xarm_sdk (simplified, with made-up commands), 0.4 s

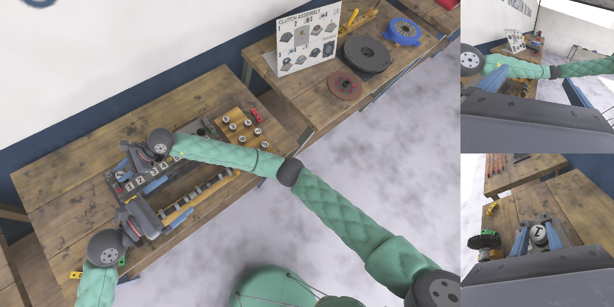R 890 218 153, 13 83 -55, 99 -16 0, 34. L 668 103 313, 9 -99 -7, -100 -9 3, 110. Base. Camera 481 118 983, 28 -30 -91, -59 -80 8
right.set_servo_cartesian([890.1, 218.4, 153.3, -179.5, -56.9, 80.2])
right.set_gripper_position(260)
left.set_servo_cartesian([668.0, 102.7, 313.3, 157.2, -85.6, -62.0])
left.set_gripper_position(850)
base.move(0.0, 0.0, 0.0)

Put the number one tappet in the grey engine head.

right.set_servo_cartesian([890.5, 218.2, 151.0, -179.6, -56.9, 80.2])
right.set_gripper_position(193)
left.set_servo_cartesian([668.0, 102.9, 313.5, 157.3, -85.6, -62.0])
